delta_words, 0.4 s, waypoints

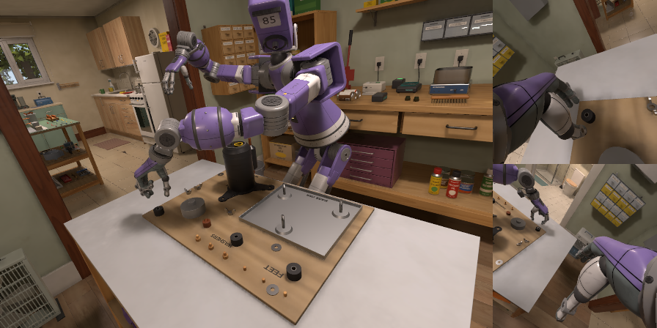R -305 101 1138, 0 100 0, -60 0 -80, 96, tips 15 -12 123, 21 106 124, 4 106 125, -13 107 122. L -331 363 685, 1 100 0, 98 0 -20, 45, tips 15 -17 124, 24 -77 125, 6 -77 125, -10 -40 66. Base. Camera 454, -5 40 92, 99 13 0

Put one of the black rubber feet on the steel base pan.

R right 0 tipaway 0t500500500i500500500m500500500r500500500 L left 19 down 32 near 2 tipnear 1 cw 1 open 1t500500500i500500500m500500500r500500500
